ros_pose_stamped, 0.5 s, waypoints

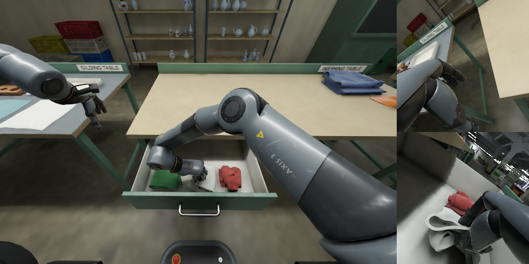R 428 -6 670, 7 -27 -96, -4 -96 26, 7, tips 14 28 125, 24 51 125, 6 53 126, -13 49 121. L 523 375 923, 0 1 -100, -93 -37 0, 80, tips 17 2 123, 28 -95 125, 6 -95 125, -17 -95 121. Base. Head 0 45. Camera 131 0 1238, 71 0 -71, 0 -100 0
right_pose: {position: {x: 0.4278, y: -0.0063, z: 0.6703}, orientation: {x: 0.990, y: -0.017, z: 0.039, w: 0.133}}
right_gripper: {position: 0.0071}
right_thumb: {thumb_x: 0.0138, thumb_y: 0.0281, thumb_z: 0.1246}
right_index: {index_x: 0.0238, index_y: 0.0508, index_z: 0.1250}
right_middle: {middle_x: 0.0056, middle_y: 0.0525, middle_z: 0.1262}
right_ring: {ring_x: -0.0127, ring_y: 0.0490, ring_z: 0.1205}
left_pose: {position: {x: 0.5226, y: 0.3750, z: 0.9234}, orientation: {x: -0.827, y: 0.562, z: 0.000, w: 0.003}}
left_gripper: {position: 0.0803}
left_thumb: {thumb_x: 0.0171, thumb_y: 0.0015, thumb_z: 0.1234}
left_index: {index_x: 0.0280, index_y: -0.0950, index_z: 0.1249}
left_middle: {middle_x: 0.0056, middle_y: -0.0955, middle_z: 0.1248}
left_ring: {ring_x: -0.0169, ring_y: -0.0952, ring_z: 0.1208}
base: {forward: 0.0000, left: 0.0000, turn_left: 0.000}
head: {pan: 0.002, tilt: 0.787}

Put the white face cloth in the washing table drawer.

right_pose: {position: {x: 0.4289, y: -0.0171, z: 0.6532}, orientation: {x: 0.993, y: -0.018, z: 0.043, w: 0.107}}
right_gripper: {position: 0.0000}
right_thumb: {thumb_x: 0.0221, thumb_y: 0.0716, thumb_z: 0.1053}
right_index: {index_x: 0.0218, index_y: 0.0270, index_z: 0.1130}
right_middle: {middle_x: 0.0056, middle_y: 0.0385, middle_z: 0.1185}
right_ring: {ring_x: -0.0129, ring_y: 0.0454, ring_z: 0.1191}
left_pose: {position: {x: 0.5224, y: 0.3753, z: 0.9235}, orientation: {x: -0.827, y: 0.562, z: 0.000, w: 0.003}}
left_gripper: {position: 0.0801}
left_thumb: {thumb_x: 0.0170, thumb_y: 0.0014, thumb_z: 0.1231}
left_index: {index_x: 0.0278, index_y: -0.0953, index_z: 0.1250}
left_ring: {ring_x: -0.0174, ring_y: -0.0958, ring_z: 0.1210}
base: {forward: 0.0002, left: 0.0000, turn_left: 0.000}
